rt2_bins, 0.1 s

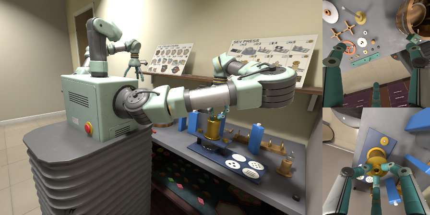R 374 -365 985, 0 0 -100, 96 -28 0, 22, tips 0 -19 146, 18 11 146, -16 9 146. L 501 307 1095, 0 0 -100, 0 -100 0, 142, tips 0 82 147, 71 -41 147, -71 -41 147. Base. Camera -304 -548 1213, 77 57 -28, 60 -80 4

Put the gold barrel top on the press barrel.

0 128 128 126 128 128 116 242 128 127 129 129 128 128 127 128 128 128 128 128 128 128 128 0 128 128 128 128 128 128 128 128 128 128 128 128
